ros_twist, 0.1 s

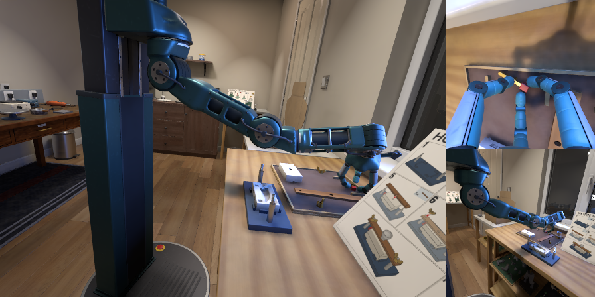R 703 172 30, 11 39 -92, -26 -88 -40, 26, tips 0 -22 153, 18 11 152, -18 11 153. Base. Camera 463 -604 309, -28 92 -29, 94 32 9

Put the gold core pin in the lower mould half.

twist: {linear: {x: 0.002, y: 0.006, z: -0.004}, angular: {x: 0.00, y: 0.00, z: 0.00}}
gripper: {position: 0.026}
thumb: {thumb_x: 0.000, thumb_y: 0.000, thumb_z: 0.000}
index: {index_x: 0.000, index_y: 0.000, index_z: 0.000}
middle: {middle_x: 0.000, middle_y: 0.000, middle_z: 0.000}
cmd_vel: {linear: {x: 0.000, y: 0.000}, angular: {z: 0.00}}
